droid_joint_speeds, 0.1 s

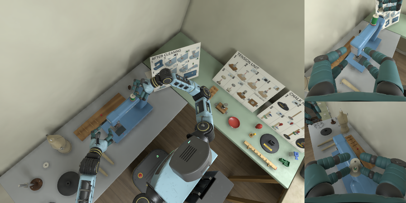R joints 53 55 -31 113 94 -69 76, 518 -137 319, 41 71 -57, 87 -50 -1, 17, tips 19 -17 109, 19 16 109, -19 18 110, -19 -18 110. L joints 75 77 -58 129 101 -50 87, 463 136 316, 47 -67 -58, -82 -58 0, 38, tips 19 27 131, 19 -27 131, -19 -27 131, -19 27 131. Torso joints 680. Base. Camera 207 194 1290, 19 -35 -92, -72 -68 12

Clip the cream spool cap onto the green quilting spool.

[0.00, -0.09, -0.06, -0.04, -0.09, 0.03, 0.01, 0.85, 0.000, 0.000, 0.000, 0.000, 0.000, 0.000, 0.000, 0.000, 0.000, 0.000, 0.000, 0.000, 0.00, 0.00, 0.00, 0.01, -0.01, 0.00, 0.01, 0.65, 0.000, 0.000, 0.000, 0.000, 0.000, 0.000, 0.000, 0.000, 0.000, 0.000, 0.000, 0.000, 0.000, 0.000, 0.000, 0.00]
